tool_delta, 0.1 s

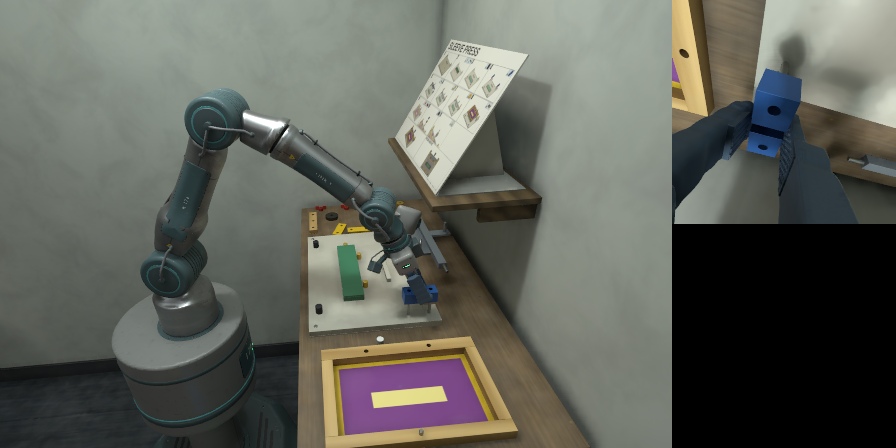R 173 609 770, 42 91 3, -6 0 100, 29. Base. Camera 1491, -3 48 88, 100 6 0

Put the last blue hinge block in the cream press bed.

R502500505500500500490 B500500500
